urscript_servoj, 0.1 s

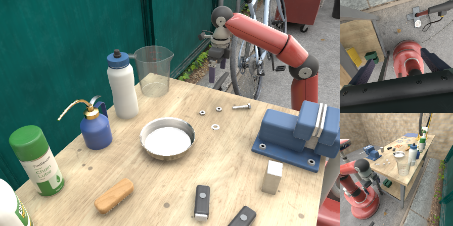R joints -3 7 12 62 -2 112 14, 440 87 879, 0 0 -100, 0 -100 0, 110. Torso joints 133. Camera 130 1006 1454, 39 -67 -63, -88 -48 -4
servoj([-0.0512, 0.1199, 0.2075, 1.0746, -0.0272, 1.9501, 0.2474])
rq_move(0)
set_torso([0.133])

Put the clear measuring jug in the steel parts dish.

servoj([-0.0475, 0.1118, 0.2086, 1.0956, -0.0250, 1.9374, 0.2460])
set_torso([0.158])
